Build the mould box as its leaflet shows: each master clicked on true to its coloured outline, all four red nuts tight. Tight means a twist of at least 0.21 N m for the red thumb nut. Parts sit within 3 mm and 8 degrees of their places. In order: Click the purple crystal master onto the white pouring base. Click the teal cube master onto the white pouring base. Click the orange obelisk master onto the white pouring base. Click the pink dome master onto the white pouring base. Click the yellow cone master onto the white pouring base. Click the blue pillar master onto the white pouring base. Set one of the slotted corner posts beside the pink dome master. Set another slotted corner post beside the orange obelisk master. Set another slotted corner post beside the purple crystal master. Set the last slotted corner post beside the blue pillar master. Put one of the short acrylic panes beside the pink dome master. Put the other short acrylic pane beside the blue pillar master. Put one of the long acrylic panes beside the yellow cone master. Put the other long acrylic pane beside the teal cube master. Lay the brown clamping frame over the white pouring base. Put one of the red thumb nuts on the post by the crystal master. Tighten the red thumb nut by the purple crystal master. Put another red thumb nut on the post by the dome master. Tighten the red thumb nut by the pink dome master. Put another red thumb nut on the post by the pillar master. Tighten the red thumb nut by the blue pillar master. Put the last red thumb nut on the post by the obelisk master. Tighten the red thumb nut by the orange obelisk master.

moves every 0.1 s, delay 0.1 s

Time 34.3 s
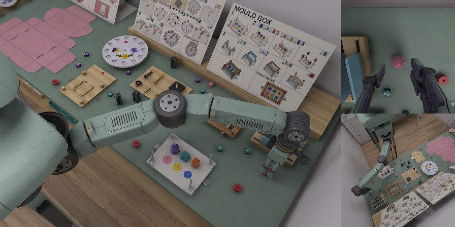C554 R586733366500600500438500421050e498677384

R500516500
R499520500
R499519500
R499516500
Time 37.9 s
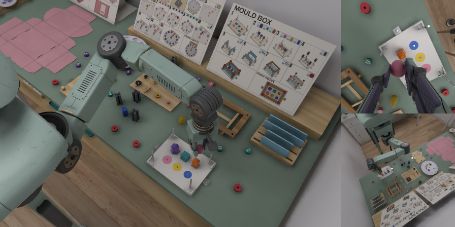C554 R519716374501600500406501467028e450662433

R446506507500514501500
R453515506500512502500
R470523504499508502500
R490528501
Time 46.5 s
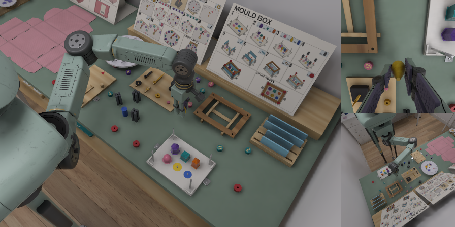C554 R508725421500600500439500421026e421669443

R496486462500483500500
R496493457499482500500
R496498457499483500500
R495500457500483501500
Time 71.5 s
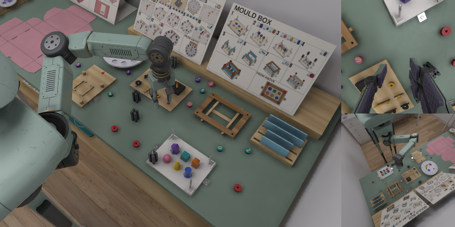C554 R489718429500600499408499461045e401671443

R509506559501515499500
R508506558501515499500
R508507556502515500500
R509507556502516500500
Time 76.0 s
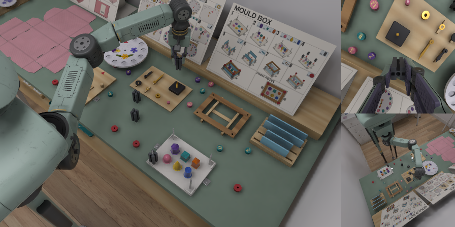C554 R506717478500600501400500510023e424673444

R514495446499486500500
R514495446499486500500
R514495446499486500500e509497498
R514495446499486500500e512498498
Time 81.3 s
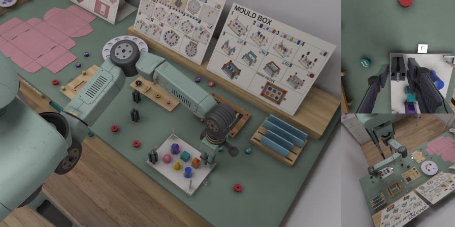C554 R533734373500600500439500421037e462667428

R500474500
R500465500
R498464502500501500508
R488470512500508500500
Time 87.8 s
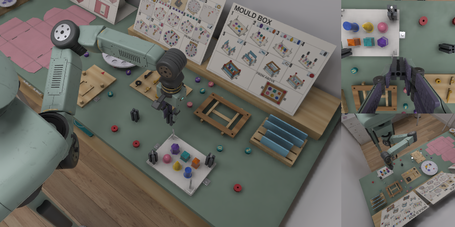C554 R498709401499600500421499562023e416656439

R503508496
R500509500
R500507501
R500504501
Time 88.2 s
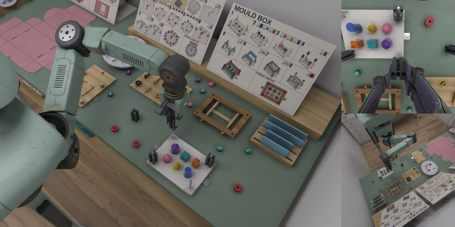C554 R500712399500600500421500562023e419657439

hold
hold
hold
R500503500
R500506500
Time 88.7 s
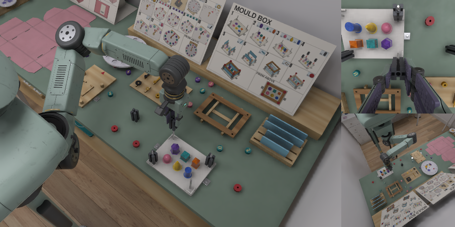C554 R500713399500600500421500562023e419657439

R500508500
R500508500
R500505500
hold
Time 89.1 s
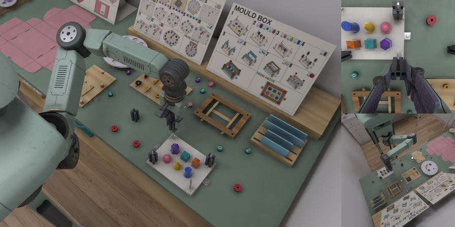C554 R500716399500600500421500562023e419658440

hold
R500513499
R501527499
R501534499
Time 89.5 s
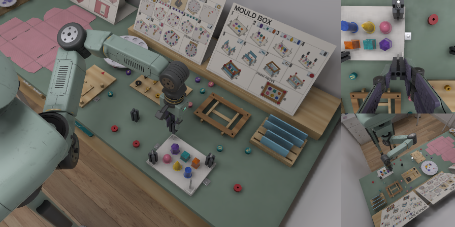C554 R500720399500600500421500562023e420660440

R500532500
R500524499
R500515500
R500509500
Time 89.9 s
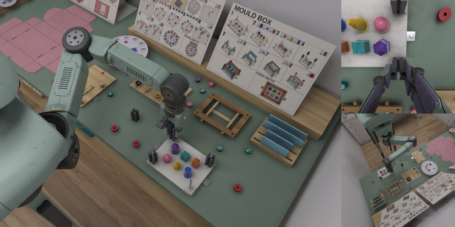C554 R500732399499600500421500562023e421665442

R500505500
R500502500
hold
hold
R500501500500500500513
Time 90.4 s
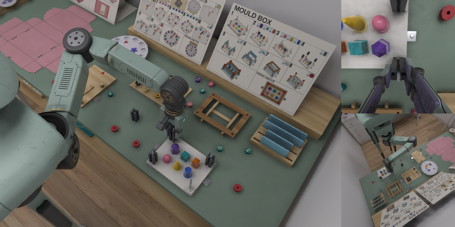C554 R500734399500600500421500562023e421666442

hold
hold
hold
hold
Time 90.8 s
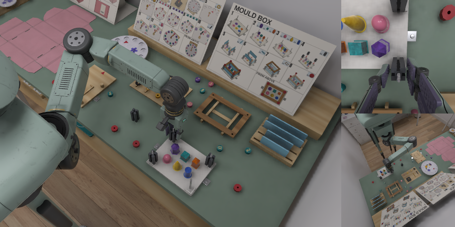C554 R500734399500600500421500562037e421666442

hold
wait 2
R500487500
R500474500
R500465500
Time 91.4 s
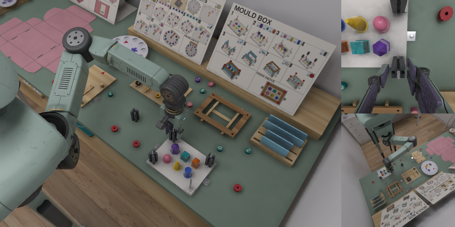C554 R500730399500600500421500562037e421666442

R497465502500500500508
R484472511500498500500
R469485520500495500500
R460498526500494501500
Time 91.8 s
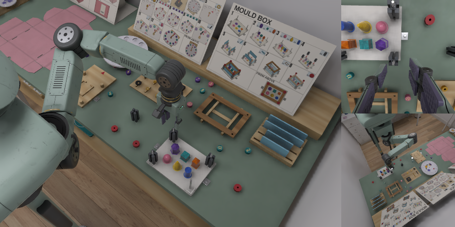C554 R496717402500600500420500560045e416660441

R458507527500494501500
R460512526500495500500e448510495
R458513527500495500500
R459513526500494501500
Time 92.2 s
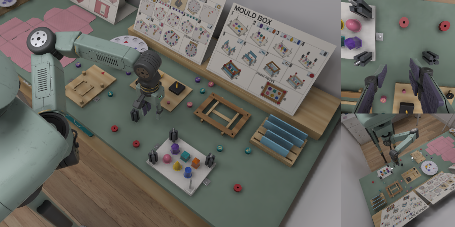C554 R478720413501600500415501553045e394663440

R460513526500494501500
R467511521500495501500
R475509516500495501500
R487505508
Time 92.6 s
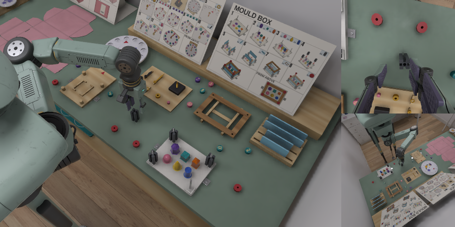C554 R462725423500600500411500546045e374669434

R496502503
hold
hold
R501508500
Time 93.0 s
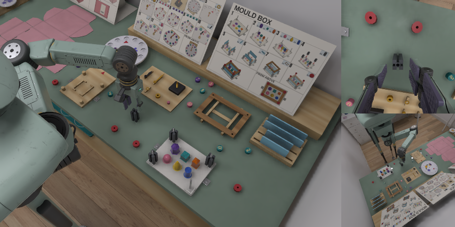C554 R460726425500600500410500545045e370670433

R501516500
R501520500
R501518500
R501515500
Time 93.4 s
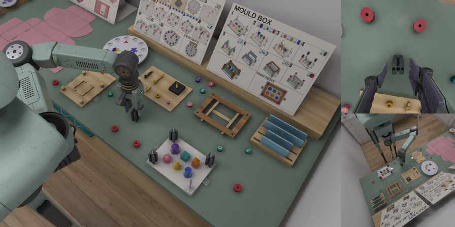C554 R460733425499600500410500545045e371673434

R500511500
R500506500
hold
R500500500
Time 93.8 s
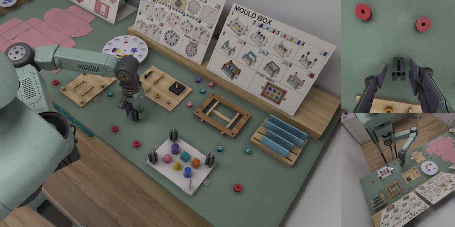C554 R461737425500600500410500545045e371675434

R500500500500500500460
R500500500500500500460
R500500500500500500460
R500500500500500500460
hold
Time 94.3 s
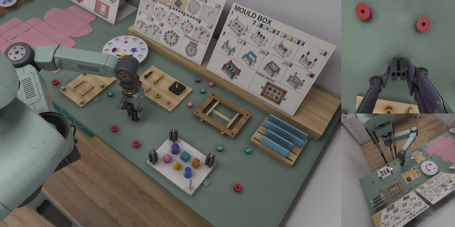C554 R461737425500600500410500545029e371675434

hold
hold
hold
hold
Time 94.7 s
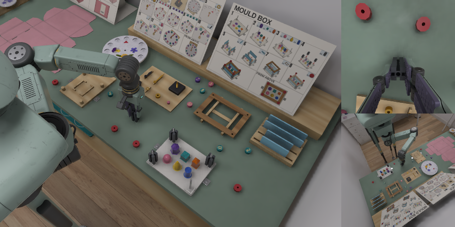C554 R461737425500600500410500545024e371675434

hold
R500487500
R500476500
R500475500
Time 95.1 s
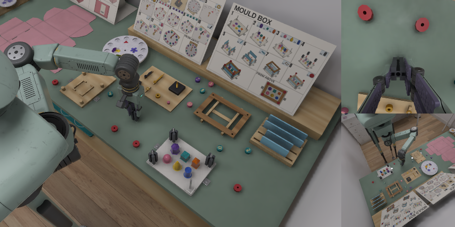C554 R461733425500600500410500545023e371674434

R501481498500499500500
R509480488500493500500
R517477476500486500500
R522480468500483500500
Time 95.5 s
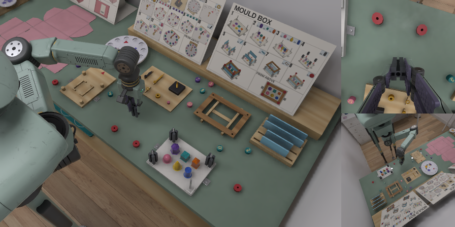C554 R463724421500600500407500538023e373669434

R525486465499482500500
R527490463499481500500e539488510
R527492462499481500500e542494511
R527492461500482499500e546499511
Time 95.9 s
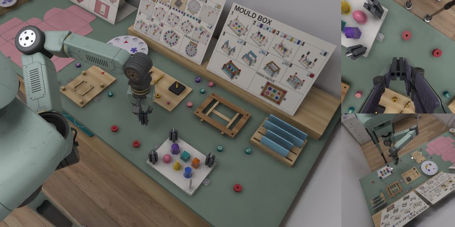C554 R474718406499600500401499511023e387659436

R526492462500482499500e547495506
R526493463499482500500e549499505
R528492462499481500500e554503503
R527493463500482499500e552501499
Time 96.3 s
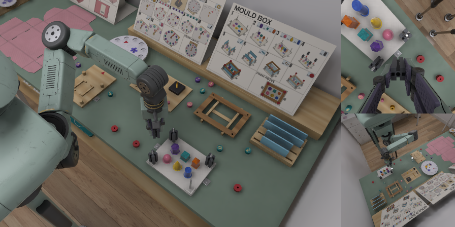C554 R486714390499600500401499485023e408658440

R526492462500481499500e551499495
R527492462500481499500e550497491
R527492462500482500500e551500488
R526492463500482500500e549500485
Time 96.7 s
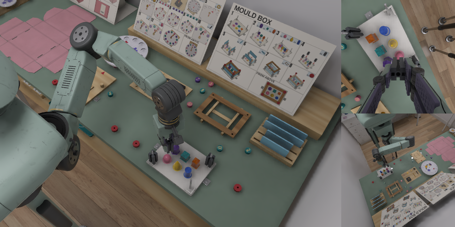C554 R497711373500600501409500458023e431657438

R526493463499482499500e544495481
R527494463500482499500e544499479
R527495463500481499500e543500477
R522500469500481499500e535504480
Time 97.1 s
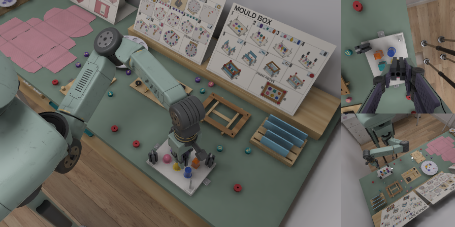C554 R509708357499600500424500435023e452656429

R515504478500483499500e525508487
R507508489499490499500e514510494
R503510497
R500509500
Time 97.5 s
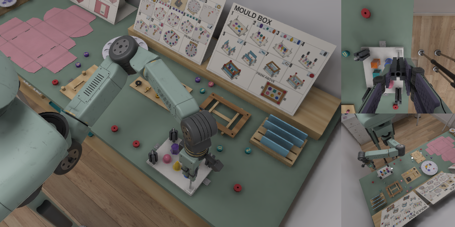C554 R515710349500600500438500421023e464659423

R500507500500500500500
R500504500
hold
hold
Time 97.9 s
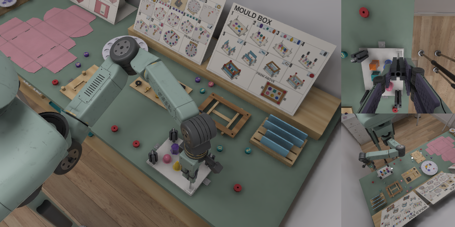C554 R515713349500600500438500421023e464660424

R499503500
R499506500
R499508500
R500508500
R500505500
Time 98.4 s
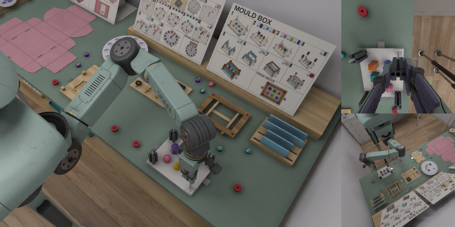C554 R514715349500600500438500421023e464661424

hold
hold
R500513500
R500527501
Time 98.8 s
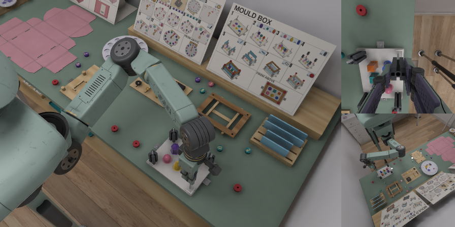C554 R514716349500600500438500421023e464662424

R500534501
R500532500
R500524500
R500515500
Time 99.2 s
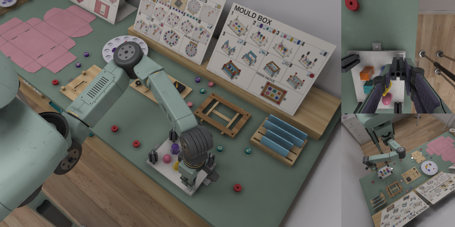C554 R514729349500600500438500421023e465667425

R500509500
R500505500
hold
R500501500
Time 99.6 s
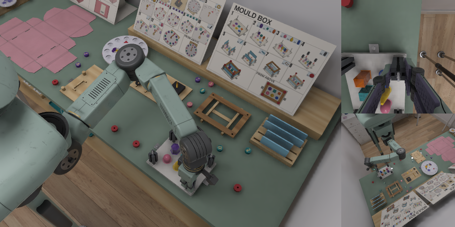C554 R514734349500600500438500421023e466669426

hold
hold
R500501500500500500513
hold
hold
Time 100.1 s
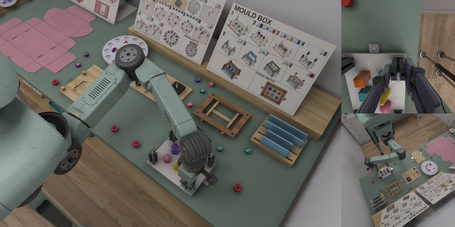C554 R514734349500600500438500421028e466669426

hold
hold
hold
R500485500
R500471500
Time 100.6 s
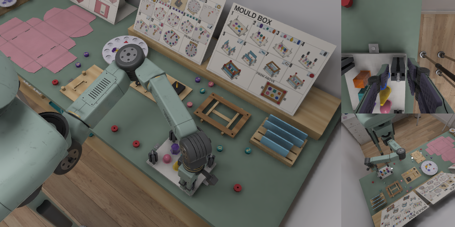C554 R514734349500600500438500421036e466669426

R500464500
R500465503500500500488
R498470519
R495477537
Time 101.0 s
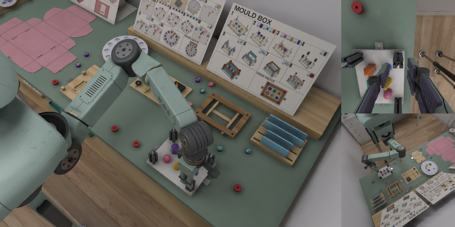C554 R514720350500600500438500421036e464663425

R493487549
R492496553e463511524
R492501554
R493503554
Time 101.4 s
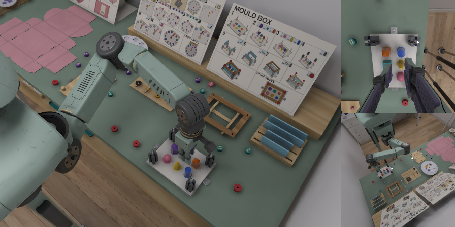C554 R511714368501600499438500421025e450664434

R493503553
R492502552
R492502553
R493502553e466494505
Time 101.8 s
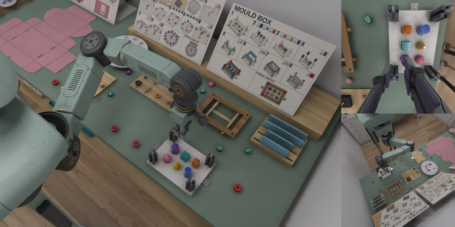C554 R508715392500600499438500421025e433669441

R493503554e467492503
R492502554
R492502553
R493502553
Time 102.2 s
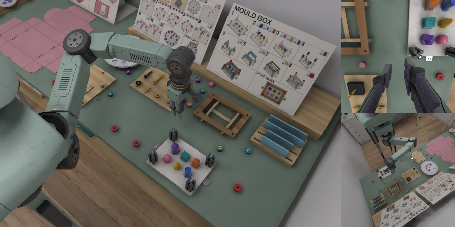C554 R505716415500600499438500421024e420669443

R493502552
R493502553
R493502553
R493502552
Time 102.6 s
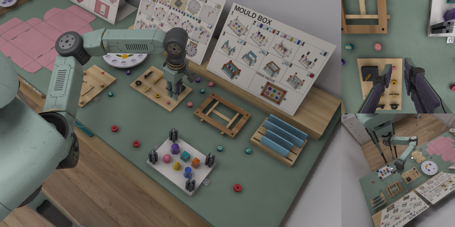C554 R501716437500600499438499421025e413672444

R494502543
R496502533
R498501517
hold
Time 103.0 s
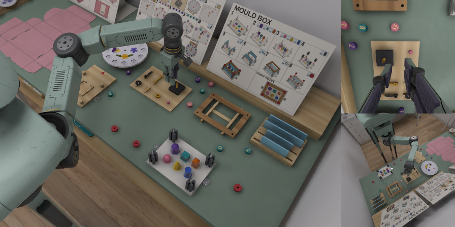C554 R498717456500600499438499421025e411673444

R500500500
hold
hold
B500497499
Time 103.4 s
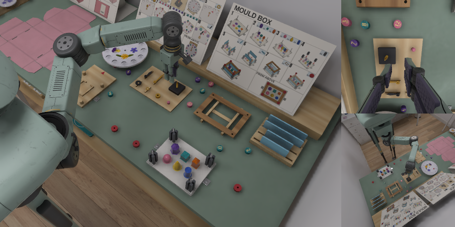C554 R498717457500600500438500421025e410673444

B500493496
B501487493
B501482490
B501477488
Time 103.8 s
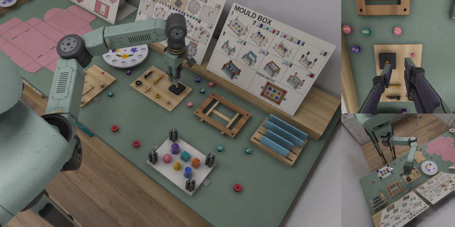C554 R503717454500600500437500422025e414673442

B502472485
B502468483
B502465481
B502462480
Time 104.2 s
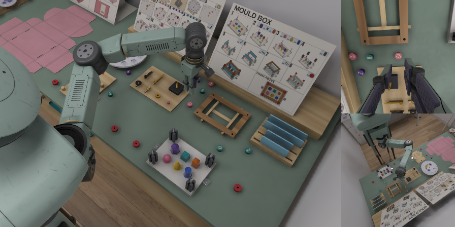C554 R520718441500600500434500425025e429673434

B502459478
B502458477
B502457476
B502457477
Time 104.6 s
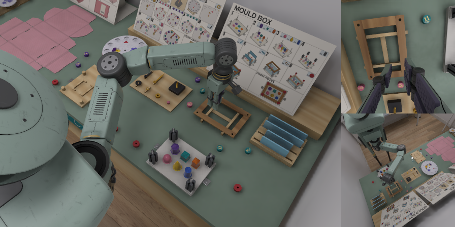C554 R543717421500600500429500430025e451673421

B502457477
B502458478
B502460478
B502463480
